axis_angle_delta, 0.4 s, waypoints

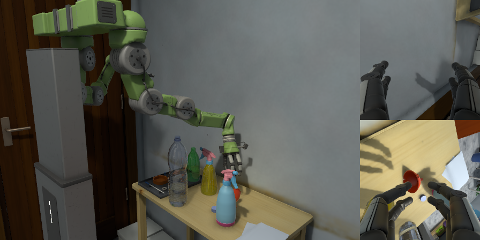R 544 -341 142, -20 -34 -92, -52 -76 39, 32, tips 18 -24 147, 18 24 146, -18 24 146, -18 -24 146. L 579 357 510, 81 -13 -58, -56 14 -82, 126, tips 18 74 147, 18 -74 147, -18 -74 147, -18 74 147. Base. Camera -505 -1035 681, 69 69 -22, 71 -71 -1

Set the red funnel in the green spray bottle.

right position: -0.7 0.3 -1.8; rotation: 0.20 0.06 -0.98 7.5; gripper: 3.2; thumb: 0.0 0.0 0.0; index: 0.0 0.0 0.0; middle: 0.0 0.0 0.0; ring: 0.0 0.0 0.0
left position: -0.1 -0.1 0.0; rotation: 0.65 -0.75 0.09 0.2; ring: 0.0 0.0 0.0
base: 0.1 0.1 0.0
